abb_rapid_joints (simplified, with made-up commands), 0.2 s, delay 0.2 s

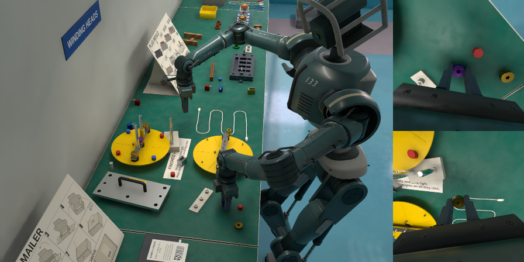R joints 88 54 -99 88 -90 79 -150, 503 -315 123, 0 1 -100, 8 -100 -1, 25. L joints 90 35 -123 106 -100 58 83, 401 156 16, 0 0 -100, -15 99 0, 26. Torso joints 422. Base. Camera 627 1189 1135, -9 -79 -60, -99 12 0
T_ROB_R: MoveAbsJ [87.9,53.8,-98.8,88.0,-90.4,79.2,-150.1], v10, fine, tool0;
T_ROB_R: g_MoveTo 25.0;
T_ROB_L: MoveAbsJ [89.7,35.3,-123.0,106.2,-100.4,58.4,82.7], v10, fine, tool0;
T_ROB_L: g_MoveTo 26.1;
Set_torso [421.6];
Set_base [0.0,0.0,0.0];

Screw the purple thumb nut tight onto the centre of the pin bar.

T_ROB_R: MoveAbsJ [87.4,53.7,-98.9,87.9,-90.6,78.8,-150.2], v10, fine, tool0;
T_ROB_R: g_MoveTo 1.4;
T_ROB_L: MoveAbsJ [96.0,36.7,-120.8,110.7,-95.2,62.9,84.3], v300, fine, tool0;
T_ROB_L: g_MoveTo 0.5;
Set_torso [425.6];
Set_base [0.0,0.1,0.0];
